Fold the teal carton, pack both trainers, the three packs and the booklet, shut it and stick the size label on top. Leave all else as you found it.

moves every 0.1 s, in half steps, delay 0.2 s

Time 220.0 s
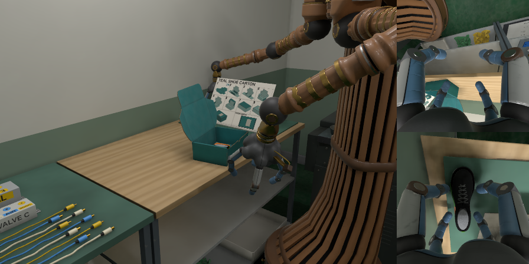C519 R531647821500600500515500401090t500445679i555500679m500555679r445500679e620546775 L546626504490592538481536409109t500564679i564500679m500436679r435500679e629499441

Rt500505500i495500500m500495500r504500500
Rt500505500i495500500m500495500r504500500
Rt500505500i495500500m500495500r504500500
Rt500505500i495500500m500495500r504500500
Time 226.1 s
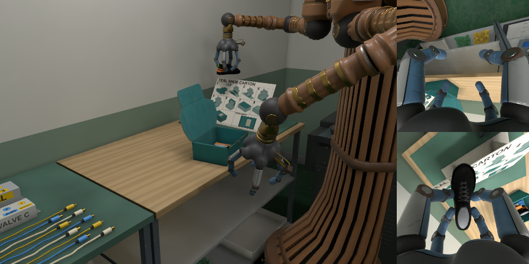C519 R544571757500600502460501408055t500461677i533504676m504536678r464495678e644508785 L546626504490592538481536409109t500564679i564500679m500436679r435500679e629500441

R524504385498526499500e464502499
R525504386498526499500e458500498
R525502386496528500500e450502496
R523502387496528500500e440502493
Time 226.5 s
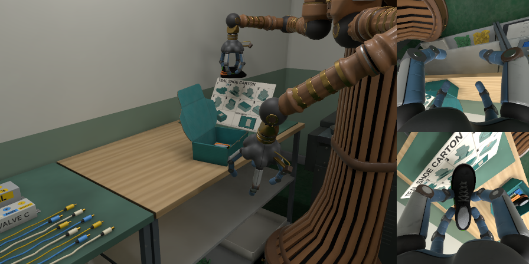C519 R549571732500600502442501418055t500461677i533504676m504536678r464495678e639508785 L546627504490592538481536409109t500564679i564500679m500436679r435500679e629500441

R518510391498526499500e428502490
R512516395498526499500e419504486
R503524399498522499500e408512480
R494536406498518499500e405522474 Le497502501
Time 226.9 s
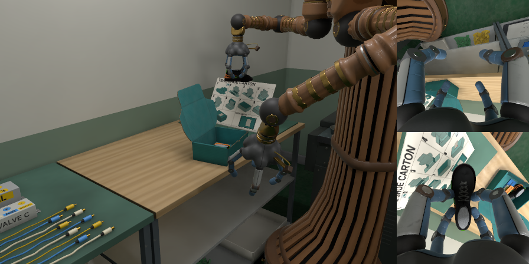C519 R553573708500600501426501432055t500461677i533504676m505536678r464495677e627507783 L546627503490592538481536409109t500564679i564500679m500436679r435500679e629499441

R482546411496516500500e404530466
R475556416497516501500e405536462
R470560422497516501500
R467562423497514501500
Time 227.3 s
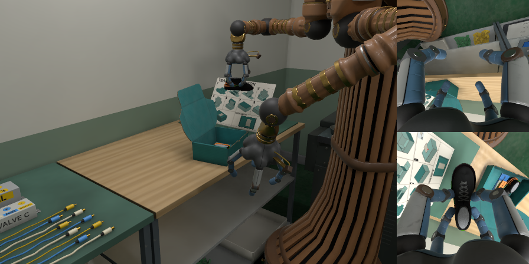C519 R550582687500600501417501444054t500461677i533504676m505535678r464495677e606511777 L546626503490592538481536409109t500564679i564500679m500436679r435500679e629500441

R467562423499514502500
R467562423499514502500
R466562425499514502500e428548440
R468562426499514502500e432546436
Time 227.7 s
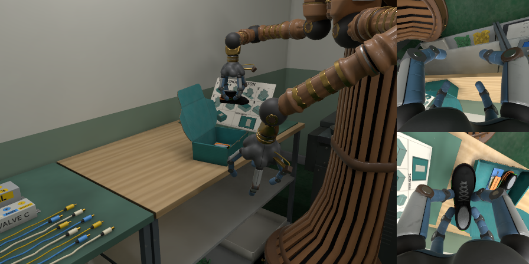C519 R542596670501600501411501454054t500461677i533504676m505535678r464495677e586521767 L546627503490592538481536409109t500564679i564500679m500436679r435500679e629500441

R468562426499516502500e438546434
R468564428499514502500e445548434
R477560446499510502500e464544449
R488558468498506504500e485540469
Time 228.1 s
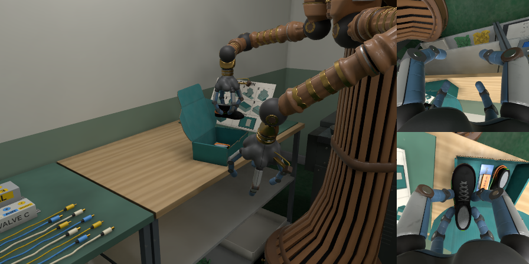C519 R534611653501600501406501465054t500461677i533504676m505535678r464495677e570531752 L546627503490592538481536409109t500564679i564500679m500436679r435500679e629499441

R495558488e500536484
R500564500e507536492
R503572504e509540491
R501578503e508542489
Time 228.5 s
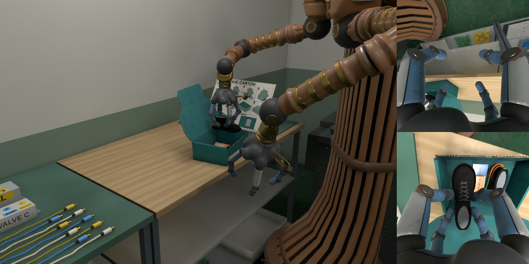C519 R531624646500600500405501468054t500461677i533504675m505535678r464494677e565540744 L546626503490592538481536409109t500564679i564500679m500436679r435500679e629499441

R502574501e507536488
R502566501
R504550502
R504534502t500511496i487496494m496479490r518504492
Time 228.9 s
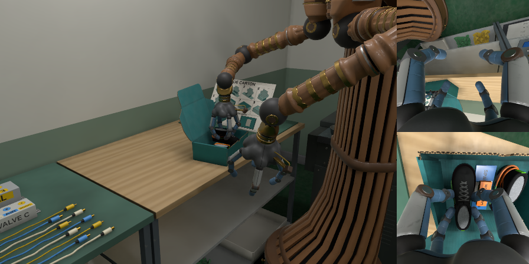C519 R531641646500600500405500468054t500461677i532504675m505535678r464494677e567548742 L546626503490592538481536409109t500564679i564500679m500436679r435500679e629499441

R503518504t500507497i493496497m496486493r512504495
Rt500499500i504496501m496499498r500504499
Rt500495501i511496503m496509500r492504501
Rt500494502i512496503m496510501r490504502
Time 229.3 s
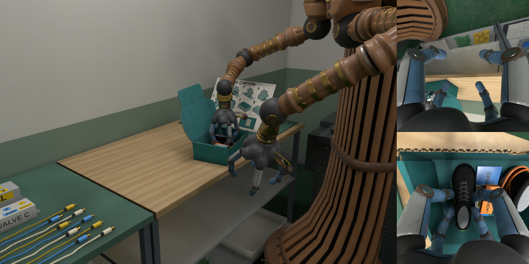C519 R531648646500600500405500468054t500461677i533504676m505535678r464494677e569553740 L546627503490592538481536409109t500564679i564500679m500436679r435500679e629499441

Rt500495502i512496503m496510502r491505502
R502496501t500496501i505499501m498504501r496503501
R502478501
R502458501t500498500i499500500
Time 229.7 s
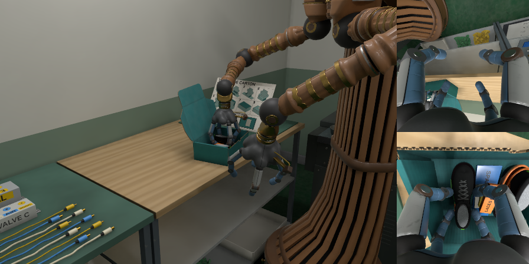C519 R531648646500600500405500468070t500455679i545500679m500545679r455499679e569553741 L546627503490592538481536409109t500564679i564500679m500436679r435500679e629499441

R504438502t500501500e489466508
R503426504e486458508
R502418501r500499500e487458507
R503416499t500499500i502500500m500502500r498499500e486460504
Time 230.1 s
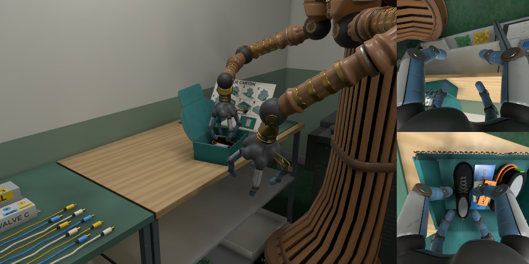C519 R531638647499600500405499468071t500454679i545500679m500545679r455501679e568549742 L546627503490592538481536409109t500564679i564500679m500436679r435500679e629499441

R507418492e483462498
R515424481t500498500i503500500m500502500r498500500e479468489
R525430466t500494500i506500500m500505500r495500500e473474479
R530442457m500505500e469482469
